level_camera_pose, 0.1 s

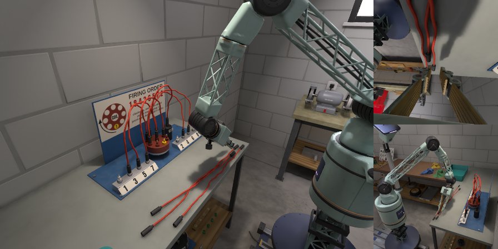R 238 588 899, 50 67 55, -73 -2 69, 27. Base. Camera 661, 1 47 88, 100 -2 0
R559647475550567555427498569027 B500500500

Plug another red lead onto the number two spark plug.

R561649474551565557426499567027
